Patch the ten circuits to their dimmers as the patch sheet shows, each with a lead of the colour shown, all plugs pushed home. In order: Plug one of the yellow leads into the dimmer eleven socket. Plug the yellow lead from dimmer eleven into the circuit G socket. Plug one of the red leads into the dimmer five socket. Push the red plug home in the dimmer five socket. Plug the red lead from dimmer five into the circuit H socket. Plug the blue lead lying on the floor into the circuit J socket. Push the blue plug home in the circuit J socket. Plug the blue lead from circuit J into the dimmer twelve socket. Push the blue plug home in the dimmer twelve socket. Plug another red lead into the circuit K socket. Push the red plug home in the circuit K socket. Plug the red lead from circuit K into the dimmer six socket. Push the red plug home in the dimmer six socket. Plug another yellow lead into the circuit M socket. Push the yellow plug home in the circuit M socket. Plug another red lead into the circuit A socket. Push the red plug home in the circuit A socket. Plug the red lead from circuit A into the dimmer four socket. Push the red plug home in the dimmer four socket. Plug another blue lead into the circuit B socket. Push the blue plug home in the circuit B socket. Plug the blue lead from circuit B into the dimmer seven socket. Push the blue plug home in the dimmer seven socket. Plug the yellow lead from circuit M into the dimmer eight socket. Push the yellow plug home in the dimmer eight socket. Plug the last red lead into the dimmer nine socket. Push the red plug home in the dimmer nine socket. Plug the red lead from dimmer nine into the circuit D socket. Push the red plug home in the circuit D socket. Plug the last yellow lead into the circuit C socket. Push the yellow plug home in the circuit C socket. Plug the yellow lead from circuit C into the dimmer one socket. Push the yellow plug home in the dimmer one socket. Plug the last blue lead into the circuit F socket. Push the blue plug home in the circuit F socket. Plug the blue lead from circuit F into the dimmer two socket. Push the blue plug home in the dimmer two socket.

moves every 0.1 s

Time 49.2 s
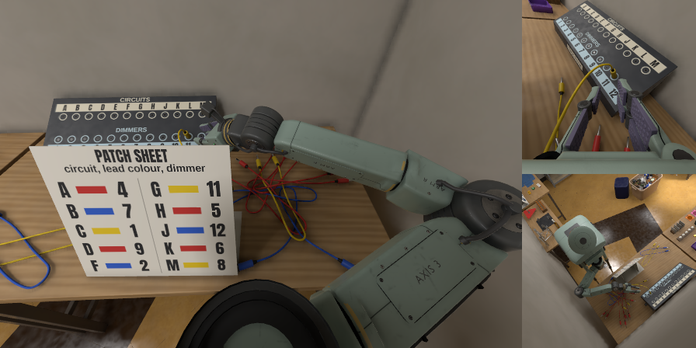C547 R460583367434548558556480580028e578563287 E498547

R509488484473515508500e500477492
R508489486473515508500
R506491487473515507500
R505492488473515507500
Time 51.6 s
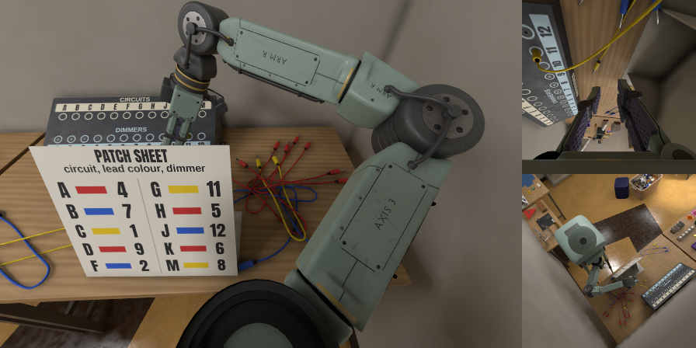C547 R446573349452588495513501401028e552538309 E498547

R479526509487525492500e476496517
R479535510489523494500e478496514
R480541509491520495500e480496511
R486539506495512497500e486496507
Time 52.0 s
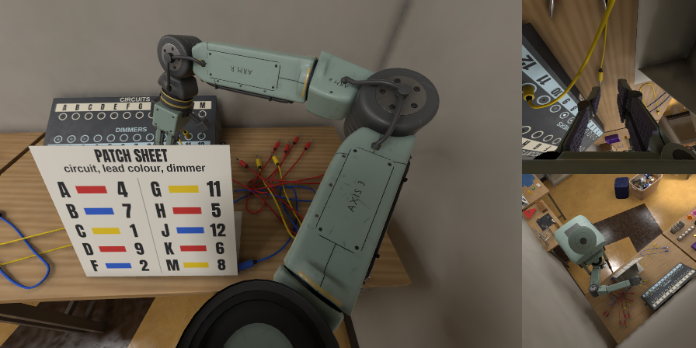C547 R437587353459591494478484404028e542537316 E498547

R492534503498505499500e492496503
R497525501e497499501
R499517501
R500509501
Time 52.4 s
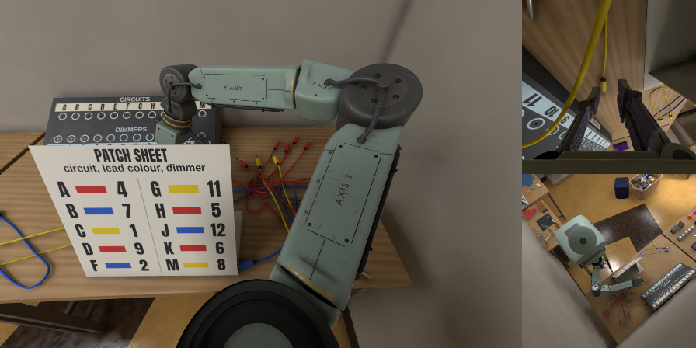C547 R434598354460591494474482405028e540536318 E498547

R500505500
hold
hold
hold
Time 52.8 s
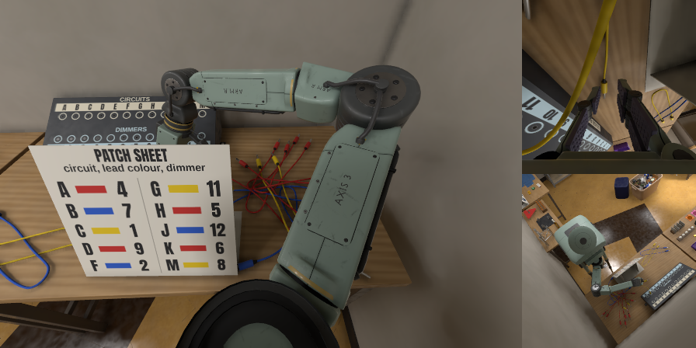C547 R434600354460591494474482405028e540537318 E498547

R497503502500501504500
R493506503499502508500
R491509504497503511500
R491510504496504514500
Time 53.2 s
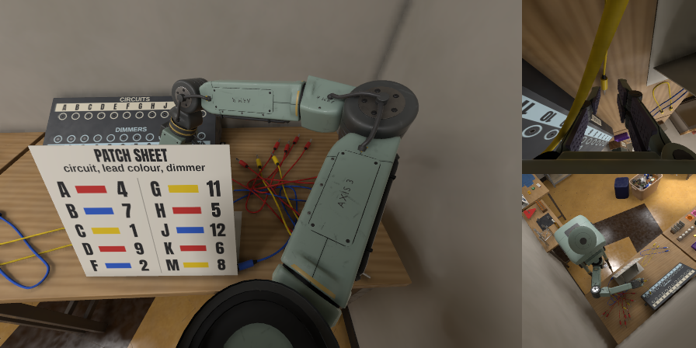C547 R432603355450586494473478406028e543542319 E498547

R491513503497504515500
R492515503497504514500e515525500
R492519503498502509500e504513502
R493522503e496507505
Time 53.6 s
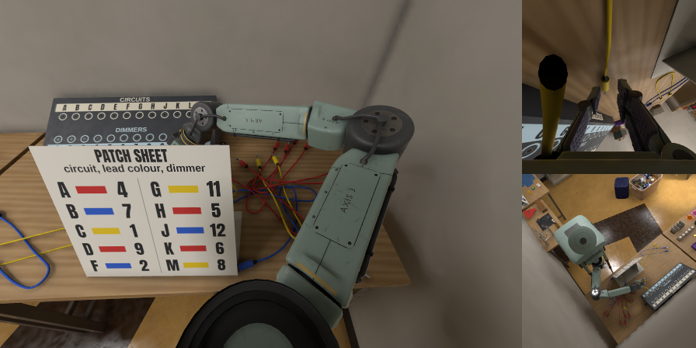C547 R428610357434575493474468409028e548552320 E498547

R495519502e496506505
R497512501e498504503
R499506500e499502501
R500503500500500500500e500501500
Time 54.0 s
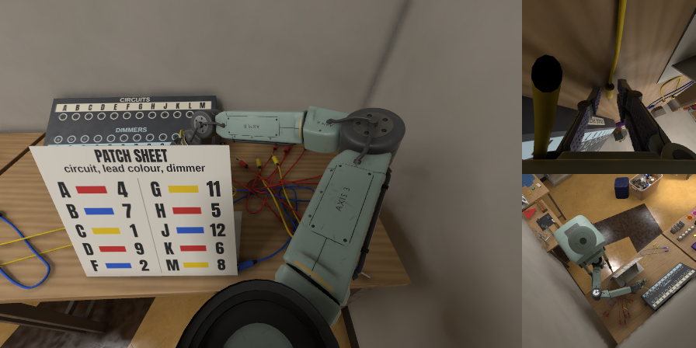C547 R426615358434575494474469409028e546554321 E498547

hold
R500502499499500500472
hold
hold
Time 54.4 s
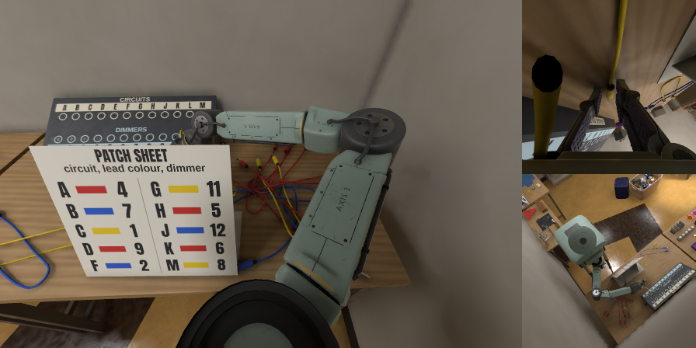C547 R427615358434575493474469409023e546554321 E498547

R499502499
R499501500500500500500
hold
hold
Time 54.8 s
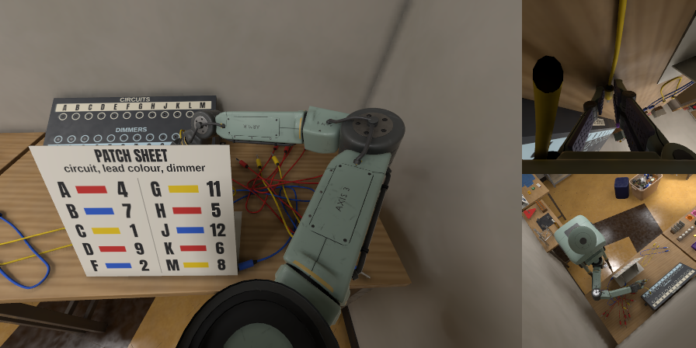C547 R426615357434575493474468409015e546554321 E498547

hold
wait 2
R500496500501499501500
R500490500503498501500
R500479499506496502500
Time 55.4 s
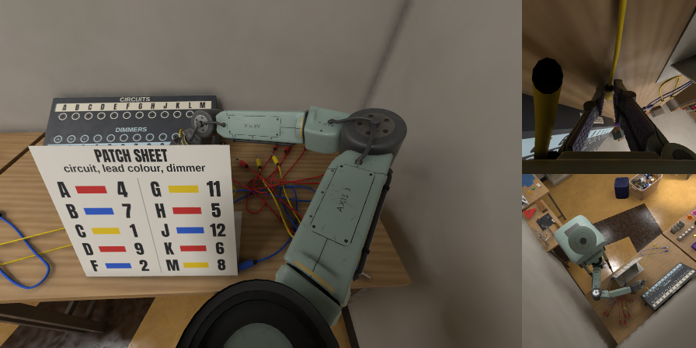C547 R426613357433574494475470408015e547554321 E498547

R500470497508493503500
R499462494511489504500
R499458491513486505500
R498463490513483504500
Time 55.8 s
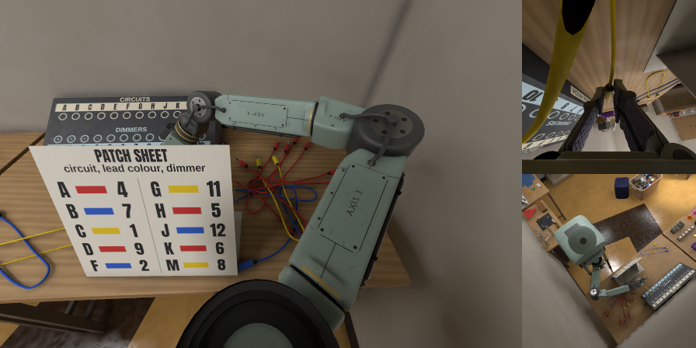C547 R426598355430571495491485402015e550551318 E498547

R498469490515480504500e502511502
R497474490516479504500e500515505
R497477490515479504500e497512506
R497477491515480504500e497509505
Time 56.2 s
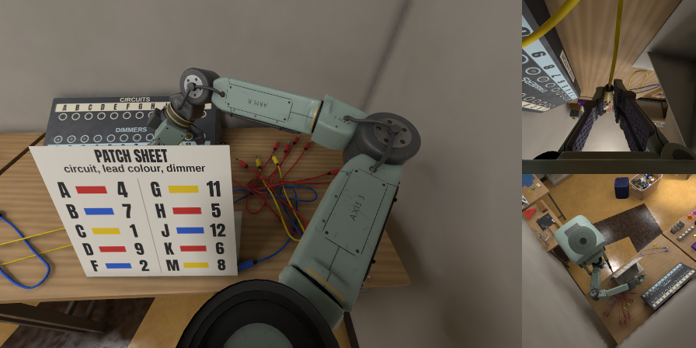C547 R425585350429569490523509403015e550555319 E498547

R496478491516481505500
R495478492519482504500
R494479494520483503500
R493480496521485503500
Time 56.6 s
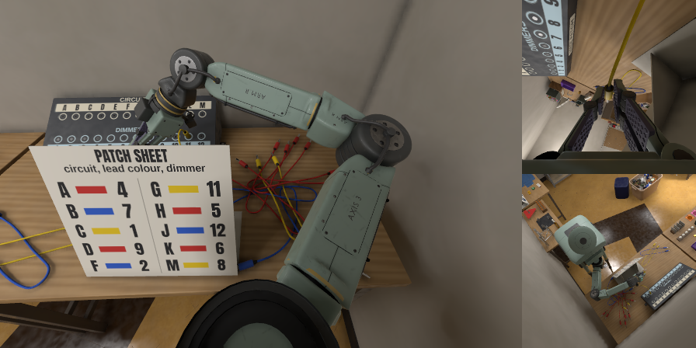C547 R423576347428569489547536419015e548557321 E498547

R493482499523486502500
R492484502523488500500
R491485504524489499500
R492487506524489499500
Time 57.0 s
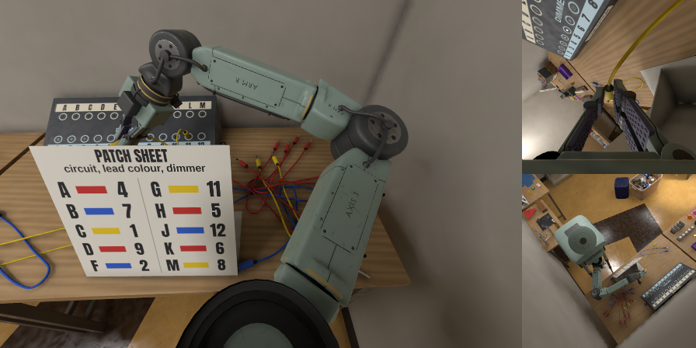C547 R420569347429571498559557443015e545552322 E498547

R492487508525489498500
R491489510525489497500
R491490511524489496500e489491503
R491490512524489496500
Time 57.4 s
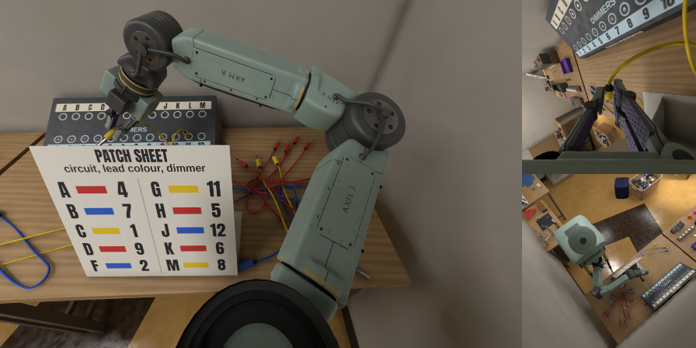C547 R416563352432572514570570483015e541548322 E498547

R491491513525489496500
R492492512524489496500
R492493513524488495500
R492494514524488495500
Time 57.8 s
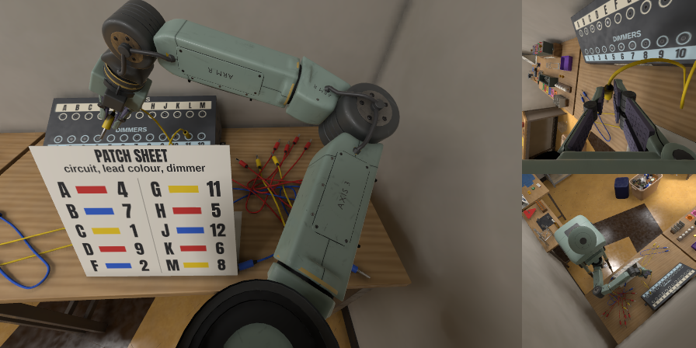C547 R413560357433569527574565516015e538544323 E498547

R492494514524489495500
R492494514525489495500
R491494514525488495500
R492495514524488495500
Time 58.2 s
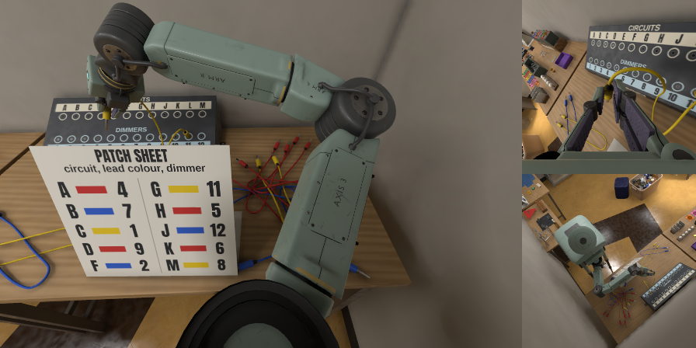C547 R408557364433562541572543555015e536543323 E498547

R493496515524489495500
R492496515524489494500
R492496515524489494500
R492497516524490494500
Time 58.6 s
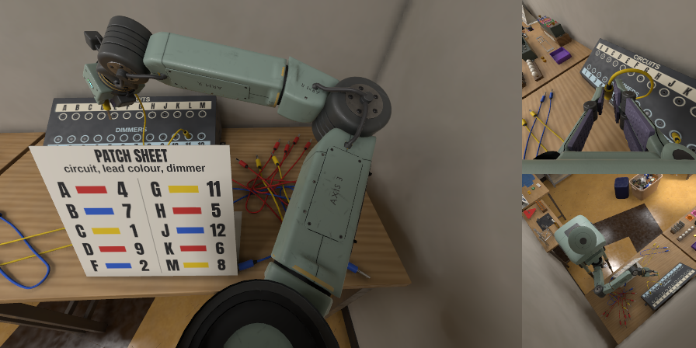C547 R405556370431553549565516575015e535543324 E498547

R493498516524490493500
R492498517524490492500e495514508
R491499519524491492500e494518510
R490501522522492493500
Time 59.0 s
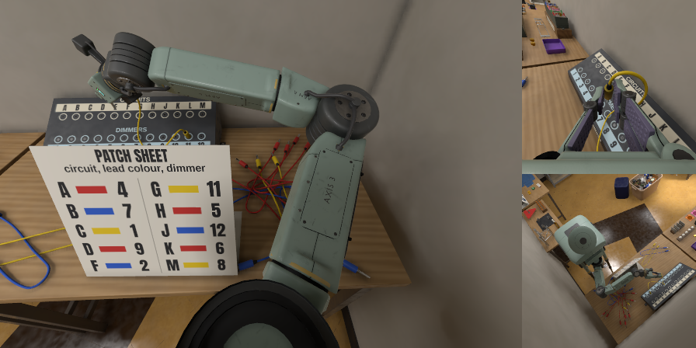C547 R401555378428541556550475583015e532547327 E498547

R490502522519494494500
R491507522513496495500
R492511521506499496500
R495511515
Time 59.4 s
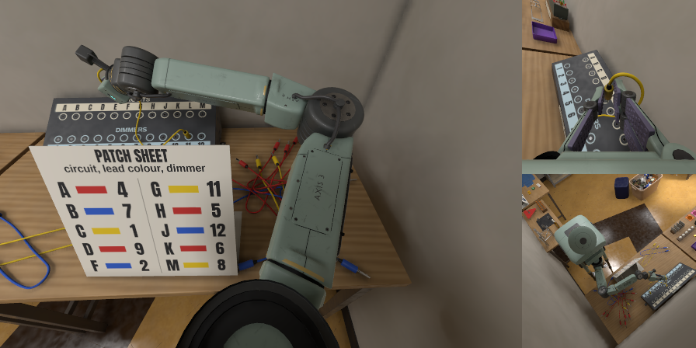C547 R397558388427536559542455579015e528549329 E498547

R498509508
R500506504
R500503502
R500501501499500499500
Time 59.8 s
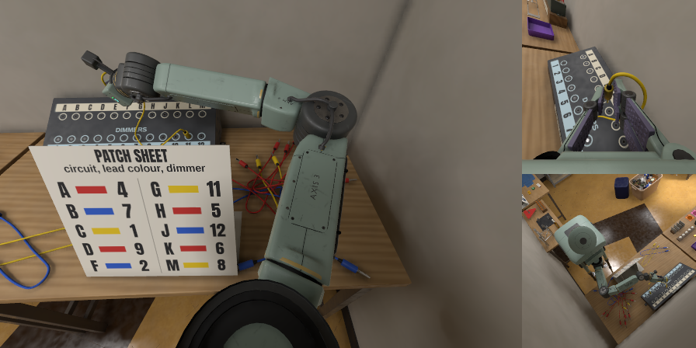C547 R397560391428536559542455579015e527551330 E498547

hold
hold
hold
R501493497500501499500
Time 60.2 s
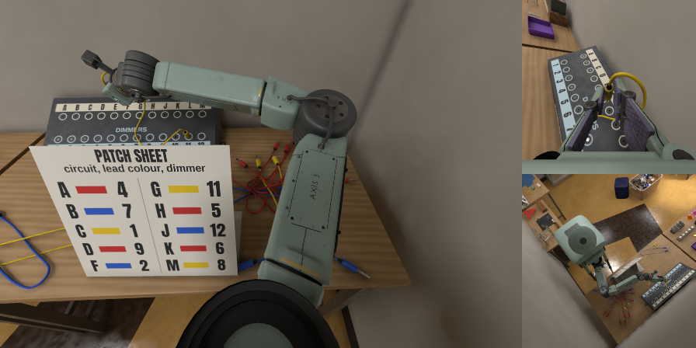C547 R397561391428537559541455579015e527550330 E498547

R502486495499501498500
R505480492497502493500e494481495
R508478491496502487500e489479496
R510481490495502484500e485482498
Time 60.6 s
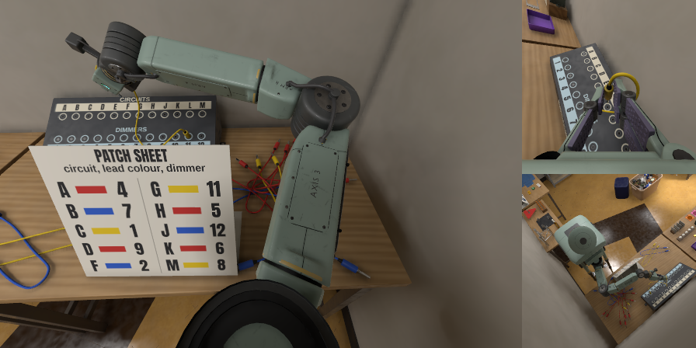C547 R399553388434547559539454580015e525543328 E498547

R512485490494503483500e483486499
R515488490494503483500e482488499
R518489491494503483500e483489499
R520491491494504483500e485491499
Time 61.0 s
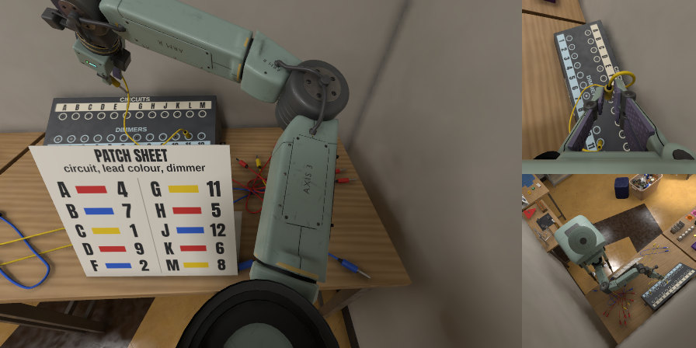C547 R406547383451567556530453583015e518538328 E498547

R523493491495504483500e485493500
R527496490495503484500e490500502
R530498490495503487500e495506504
R528499492497502491500e501509504
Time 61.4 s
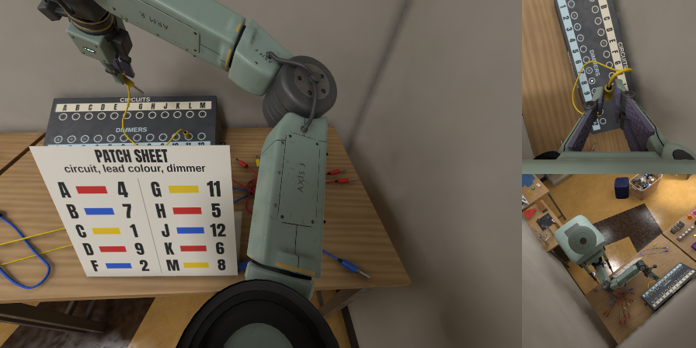C547 R417545378469580551523454586015e514537329 E498547

R520501495e506507502
R503501499500501500500e500504502
R488500503501500503500
R478501506503499509500
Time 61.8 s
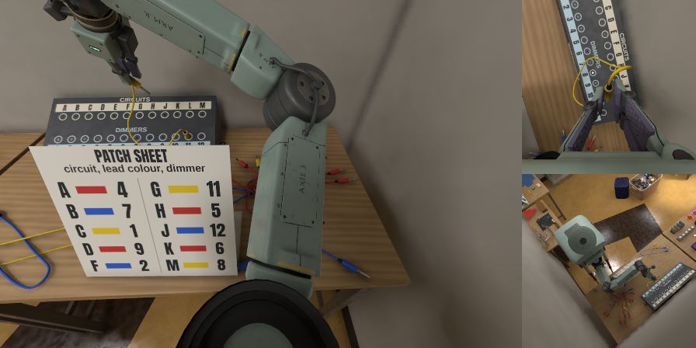C547 R420544377472581551523454586015e513540330 E498547

R475502508505498515500
R477504508506497517500
R479507509507496518500
R481510510507496518500
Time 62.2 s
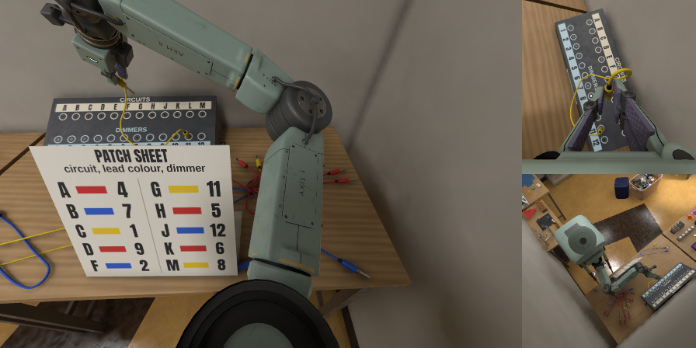C547 R409546381451567556530453583015e516549333 E498547

R483512510506497518500
R483515511506497518500
R483517512506497517500
R486518513505497514500
